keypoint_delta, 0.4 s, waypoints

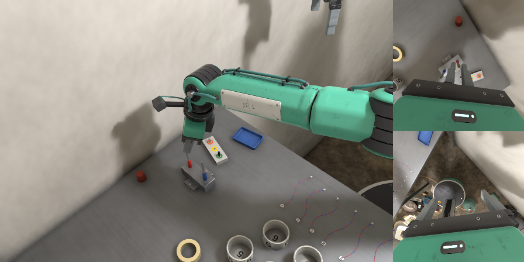R 269 518 838, 0 100 0, -7 0 100, 110. L -101 693 590, -30 95 2, 7 0 100, 15. Camera 818, -8 73 67, 99 11 0

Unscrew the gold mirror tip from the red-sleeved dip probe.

R499501501501499499501499499 L485501473548500537501500561
